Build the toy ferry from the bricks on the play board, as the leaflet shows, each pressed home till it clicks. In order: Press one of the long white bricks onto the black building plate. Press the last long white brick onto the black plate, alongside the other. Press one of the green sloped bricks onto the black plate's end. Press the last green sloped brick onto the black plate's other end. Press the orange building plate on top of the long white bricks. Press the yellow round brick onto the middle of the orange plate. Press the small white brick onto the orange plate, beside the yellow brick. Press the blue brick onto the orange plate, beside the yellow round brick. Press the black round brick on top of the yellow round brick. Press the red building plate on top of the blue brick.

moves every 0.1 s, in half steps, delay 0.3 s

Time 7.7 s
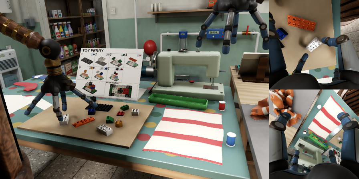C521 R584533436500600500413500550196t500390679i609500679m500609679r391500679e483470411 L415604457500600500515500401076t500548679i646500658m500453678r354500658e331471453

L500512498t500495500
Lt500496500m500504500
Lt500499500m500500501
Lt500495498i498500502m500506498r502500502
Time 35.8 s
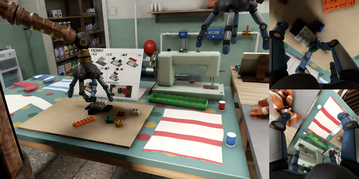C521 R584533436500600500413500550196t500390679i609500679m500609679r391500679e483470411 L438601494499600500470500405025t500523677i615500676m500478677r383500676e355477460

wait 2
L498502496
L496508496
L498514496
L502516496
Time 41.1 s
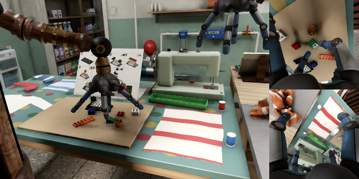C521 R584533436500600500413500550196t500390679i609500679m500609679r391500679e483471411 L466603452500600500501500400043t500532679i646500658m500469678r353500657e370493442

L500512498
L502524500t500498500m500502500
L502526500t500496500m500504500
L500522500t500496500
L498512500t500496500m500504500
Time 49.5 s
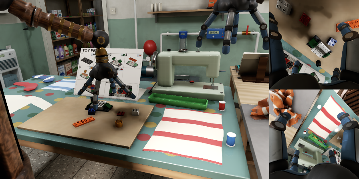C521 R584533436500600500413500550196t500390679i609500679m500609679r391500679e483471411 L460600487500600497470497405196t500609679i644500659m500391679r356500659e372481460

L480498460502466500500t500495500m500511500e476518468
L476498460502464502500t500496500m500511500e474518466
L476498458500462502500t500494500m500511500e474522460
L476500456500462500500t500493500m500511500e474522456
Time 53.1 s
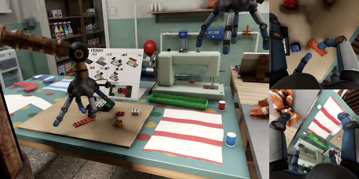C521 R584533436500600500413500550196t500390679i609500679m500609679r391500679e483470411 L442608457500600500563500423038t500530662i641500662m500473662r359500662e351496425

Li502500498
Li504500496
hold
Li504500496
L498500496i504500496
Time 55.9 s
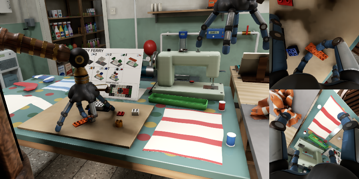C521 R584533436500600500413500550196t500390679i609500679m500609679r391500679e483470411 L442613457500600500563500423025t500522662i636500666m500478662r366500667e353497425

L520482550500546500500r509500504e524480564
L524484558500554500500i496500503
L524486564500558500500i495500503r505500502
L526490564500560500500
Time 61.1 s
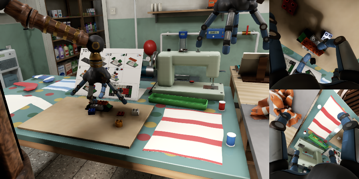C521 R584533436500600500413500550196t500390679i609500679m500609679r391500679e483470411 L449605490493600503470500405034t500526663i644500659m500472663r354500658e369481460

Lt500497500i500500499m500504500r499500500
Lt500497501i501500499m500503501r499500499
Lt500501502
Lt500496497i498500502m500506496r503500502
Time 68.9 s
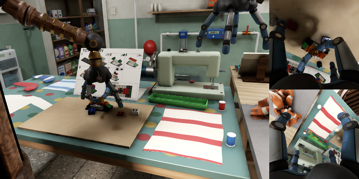C521 R584533436500600500413500550196t500390679i609500679m500609679r391500679e483471411 L453603484500600500447500415026t500523661i620500675m500477661r384500677e366478462

L496500506502502500500
hold
L500498498m500513491
hold
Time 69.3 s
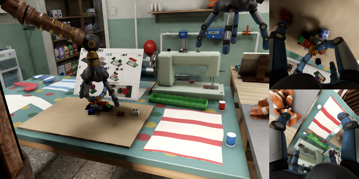C521 R584533436500600500413500550196t500390679i609500679m500609679r391500679e483471411 L449604490500600500446500416026t500522661i618500677m500477661r384500677e365477463

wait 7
L502498496
hold
hold
hold
L500498496498500498500
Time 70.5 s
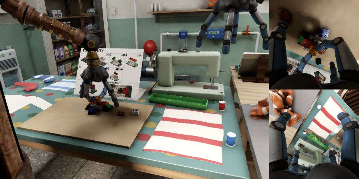C521 R584533436500600500413500550196t500390679i609500679m500609679r391500679e483471411 L449604490500600500446500416026t500522661i617500677m500477661r384500677e365477463

L500500496494500498500
L500504500
L498506502
L498504498
L498500496
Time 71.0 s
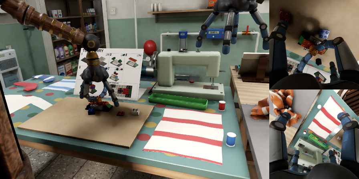C521 R584533436500600500413500550196t500390679i609500679m500609679r391500679e483471411 L449604489501600498446499416026t500522661i617500677m500477661r384500677e365477463

L500500494
L502500494
L504500496
L504502498
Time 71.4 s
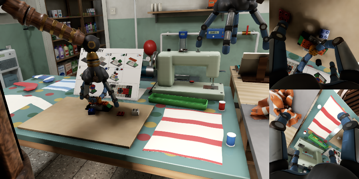C521 R584533436500600500413500550196t500390679i609500679m500609679r391500679e483471411 L449605490501600497446498416026t500522661i617500677m500477661r384500677e365477463

L502504498
L500508498m501514491
L498510498t500491495m501515491
L498512498m501515490
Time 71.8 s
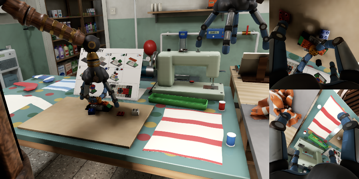C521 R584533436500600500413500550196t500390679i609500679m500609679r391500679e483471411 L449605489501600497446498416026t500523661i617500677m499477661r384500677e366478463

L500512496
L500514496
L500514496t500490494m501517490
Lt500488493m500518489
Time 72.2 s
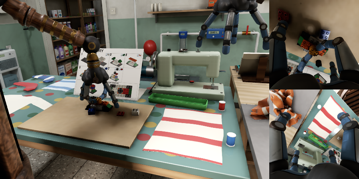C521 R584533436500600500413500550196t500390679i609500679m500609679r391500679e483471411 L449606490501600497446498416026t500523661i617500677m500477661r384500677e366478462

hold
Lm500519488
hold
hold
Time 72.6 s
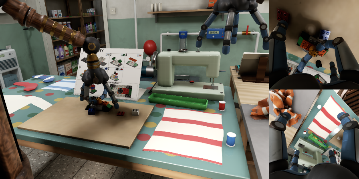C521 R584533436500600500413500550196t500390679i609500679m500609679r391500679e483471411 L449607489501600497446498416026t500522660i617500677m500477660r384500677e367478462

L500502496t500494497m500510495
L500498498t500500499m500501500
L500498498t500501500m500499500
Lt500502500m500498500
Lt500502500m500498500
L500496498t500503500m500497500e506494506
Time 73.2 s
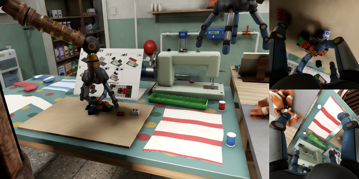C521 R584533436500600500413500550196t500390679i609500679m500609679r391500679e483471411 L449607490501600497446498416028t500524660i617500677m500476661r384500677e366478462

L502482496500498500500t500504500m500496500e502490510
L508470494t500502500i502500499m500497500r498500499
L520472488502494500500t500502501i515500491m500498501r485500492
L534480482502490500500t500502502i521500487m500498502r483500491
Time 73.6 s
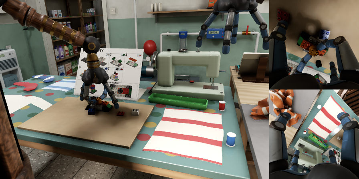C521 R584533436500600500413500550196t500390679i609500679m500609679r391500679e483471411 L449605489501600497446498416034t500527661i617500677m500473661r384500677e366477463

L554486474500486502500i520500487r483500490
L572492466500482502500t500502501i515500489m500498501r484500489e560514496
L582494460502478500500i509500493r487500490e570516492
L588492458502476500500i506500495r490500492e574516486
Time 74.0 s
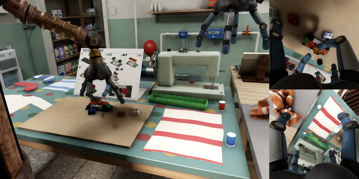C521 R584533436500600500413500550196t500390679i609500679m500609679r391500679e483471411 L455601487501600498451499413039t500529662i633500668m500471662r370500670e366477463

L586492458502478500500e576514486
L582498460502480500500i502500498e576512484
L572510466502480500500e576510482
L562522470502482498500e574508478
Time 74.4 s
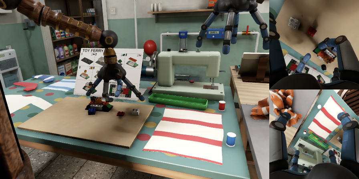C521 R584533436500600500413500550196t500390679i609500679m500609679r391500679e483471411 L476599478500600498468499405042t500531662i645500659m500469663r355500658e384481460

L554530472502486498500e568506478
L544528478502490498500
L532520484502492498500
L520512488502494498500
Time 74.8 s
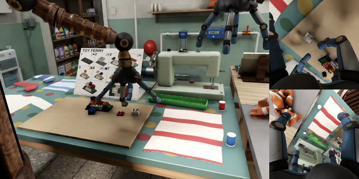C521 R584533436500600500413500550196t500390679i609500679m500609679r391500679e483471411 L489603471500600499481499402042t500531662i646500658m500469663r354500658e396483457

L510508492
L506504496500498500500
hold
hold
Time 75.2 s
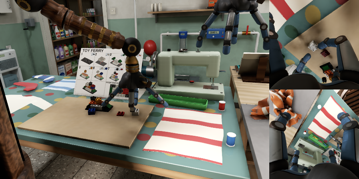C521 R584533436500600500413500550196t500390679i609500679m500609679r391500679e483471411 L495608468500600500486500401042t500531662i646500657m500469663r354500658e406484453

hold
hold
hold
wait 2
L496498498
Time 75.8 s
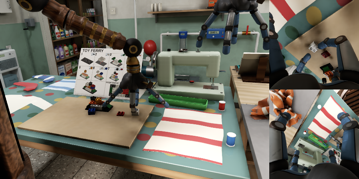C521 R584533436500600500413500550196t500390679i609500679m500609679r391500679e483471411 L496608468500600500487500401042t500531662i646500657m500469663r354500658e408484453

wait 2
L498498500
hold
L498500500
L498510498
L496520498t500497500m500502500
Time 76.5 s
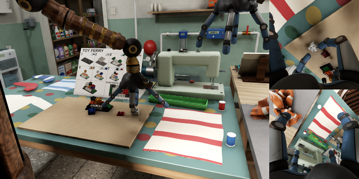C521 R584533436500600500413500550196t500390679i609500679m500609679r391500679e483471411 L496608468500600500487500401042t500531662i646500657m500469663r354500658e407484453

L498522498t500495500m500505500
L498518500
L498510500t500496500m500505500
Lt500498499i499500501m500504498r501500500
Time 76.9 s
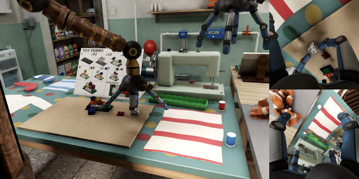C521 R584533436500600500413500550196t500390679i609500679m500609679r391500679e483471411 L495611468500600499487499401040t500529662i646500657m500470663r354500658e409484452

Lt500499500i501500500m500502500r500500499
Lt500499499i499500501m500503498r500500499
L498492498t500497498i494500505m500505497r505500504
L498486498t500495497i491500507m500508495
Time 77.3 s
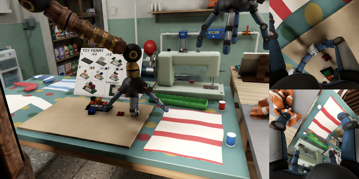C521 R584533436500600500413500550196t500390679i609500679m500609679r391500679e483471411 L495613469500600500487499401030t500525662i646500658m500475662r356500659e411484450

L492476502t500491495i493500505m500513492r506500505
L484466506500502500500t500488492i496500503m500517488r508500506e474492520
L466458514500504500500i498500501m500517489r508500506
L450452522500506500500t500489493i499500501r508500505
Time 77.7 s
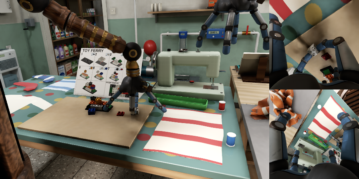C521 R584533436500600500413500550196t500390679i609500679m500609679r391500679e483471411 L495612469500600500487500401027t500524661i636500666m500477661r359500662e409485451

L438450526500508500500t500490494r508500505
L432450528500508500500i501500499r508500505e426488526
L434462528500508502500m500516490r507500504e438484526
L438478528498508502500t500491494r507500504e450486518
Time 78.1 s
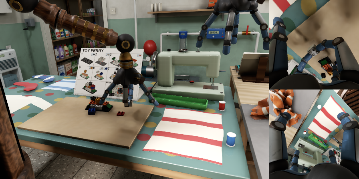C521 R584533436500600500413500550196t500390679i609500679m500609679r391500679e483471411 L485601474501600500482500402026t500523661i629500671m500477661r370500669e392484456

L434496530498508502500m500515490r507500504e454490510
L428508534500510502500r506500503e454492508
L434512530500508502500m500514491r506500503e460492506
L446510522500506500500e472494504
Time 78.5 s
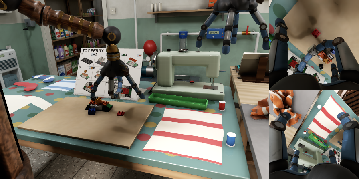C521 R584533436500600500413500550196t500390679i609500679m500609679r391500679e483470411 L471596480500600500476500403026t500523661i624500674m500477661r378500673e378481460

L462506514500506500500t500492495i505500497r503500502
L476504510
L486502506
L492500502500500502500
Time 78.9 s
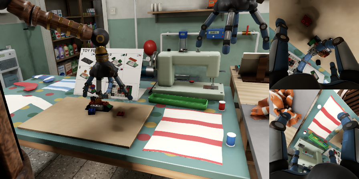C521 R584533436500600500413500550196t500390679i609500679m500609679r391500679e483470411 L459598486501600500471500404026t500523661i624500674m500477661r383500676e369480461

hold
hold
hold
hold
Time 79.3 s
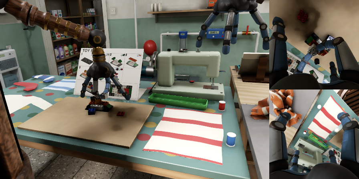C521 R584533436500600500413500550196t500390679i609500679m500609679r391500679e483470411 L457599487500600500470500405026t500523661i629500671m500477661r384500677e368480461

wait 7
L504502496
L508508494
L504516494
L498520496
L496518496
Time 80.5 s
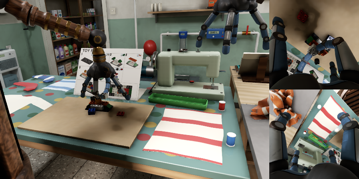C521 R584533436500600500413500550196t500390679i609500679m500609679r391500679e483470411 L457599487500600500470500404026t500523661i629500671m500477661r384500677e369480461

L494512498
L496508500
L498508500
hold
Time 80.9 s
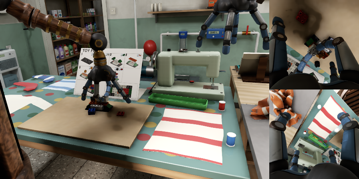C521 R584533436500600500413500550196t500390679i609500679m500609679r391500679e483470411 L457604487500600500470500404026t500523661i629500671m500477661r384500677e371482459

L500502496
L500502498
L500502500
L500504498
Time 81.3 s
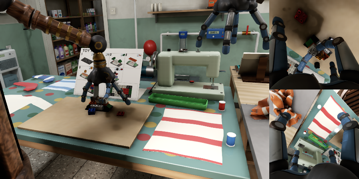C521 R584533436500600500413500550196t500390679i609500679m500609679r391500679e483470411 L457605487500600500470500404026t500523661i629500671m500477661r384500677e371482459

L500508496
L500512496
L500514496t500491495m500515491
L500512496
L500514496t500490494m501516490
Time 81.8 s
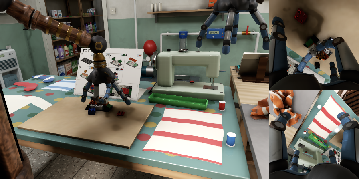C521 R584533436500600500413500550196t500390679i609500679m500609679r391500679e483470411 L457606487500600500470500404026t500523661i629500671m500477661r384500677e372482458

Lt500489494m501517489
L500514496m501518489
Lt500488494m501519489
hold
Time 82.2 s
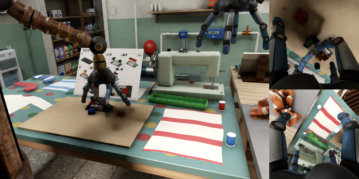C521 R584533436500600500413500550196t500390679i609500679m500609679r391500679e483470411 L457607487500600500470500405026t500523660i629500671m499477660r384500677e372482458

hold
L500504496
L502498498e506496508
L510498500
L520498502
L530498504t500489493m501517489
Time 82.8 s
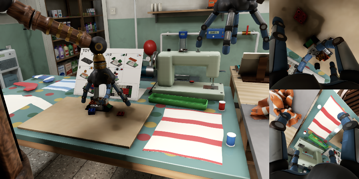C521 R584533436500600500413500550196t500390679i609500679m500609679r391500679e483471411 L457606487500600500470500404026t500523661i629500671m499478661r384500677e372482459

L538500506t500490493m500516489
L538500506m500515490
L534500504t500491494m501514491
L524500504
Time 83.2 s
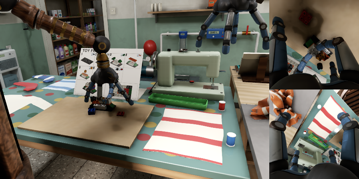C521 R584533436500600500413500550196t500390679i609500679m500609679r391500679e483471411 L462606488500600500470500404026t500523662i629500671m500478661r384500677e376482460

L516500502
hold
hold
hold
